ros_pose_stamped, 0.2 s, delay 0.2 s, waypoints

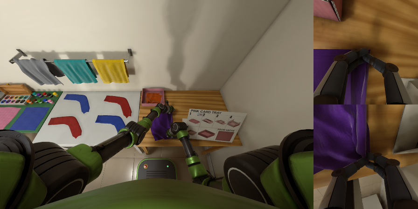R 357 -148 25, 0 -25 -97, 3 -97 25, 0, tips 0 -5 141, 12 7 145, -12 6 144. L 614 -139 24, 35 -23 -91, 3 -97 26, 0, tips 0 2 141, 12 -3 144, -12 -6 145. Base. Head 0 57. Camera 103 -1 950, 54 0 -84, 0 -100 0
right_pose: {position: {x: 0.3567, y: -0.1476, z: 0.0247}, orientation: {x: 0.992, y: 0.016, z: -0.001, w: 0.127}}
right_gripper: {position: 0.0000}
right_thumb: {thumb_x: 0.0000, thumb_y: -0.0047, thumb_z: 0.1414}
right_index: {index_x: 0.0115, index_y: 0.0074, index_z: 0.1449}
right_middle: {middle_x: -0.0115, middle_y: 0.0057, middle_z: 0.1440}
left_pose: {position: {x: 0.6141, y: -0.1393, z: 0.0245}, orientation: {x: 0.976, y: 0.040, z: 0.175, w: 0.125}}
left_gripper: {position: 0.0000}
left_thumb: {thumb_x: 0.0000, thumb_y: 0.0017, thumb_z: 0.1410}
left_index: {index_x: 0.0115, index_y: -0.0033, index_z: 0.1442}
left_middle: {middle_x: -0.0115, middle_y: -0.0060, middle_z: 0.1451}
base: {forward: 0.0000, left: 0.0000, turn_left: 0.000}
head: {pan: -0.001, tilt: 1.002}

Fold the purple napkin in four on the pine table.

right_pose: {position: {x: 0.3572, y: -0.1476, z: 0.0239}, orientation: {x: 0.992, y: 0.017, z: 0.000, w: 0.125}}
right_thumb: {thumb_x: 0.0000, thumb_y: 0.0062, thumb_z: 0.1354}
right_index: {index_x: 0.0115, index_y: -0.0034, index_z: 0.1399}
right_middle: {middle_x: -0.0115, middle_y: -0.0041, middle_z: 0.1395}
left_pose: {position: {x: 0.6121, y: -0.1373, z: 0.0285}, orientation: {x: 0.976, y: 0.038, z: 0.175, w: 0.125}}
left_thumb: {thumb_x: 0.0000, thumb_y: -0.0095, thumb_z: 0.1349}
left_index: {index_x: 0.0115, index_y: 0.0067, index_z: 0.1391}
left_middle: {middle_x: -0.0115, middle_y: 0.0065, middle_z: 0.1391}
base: {forward: -0.0003, left: 0.0005, turn_left: 0.000}
head: {pan: 0.011, tilt: 1.001}
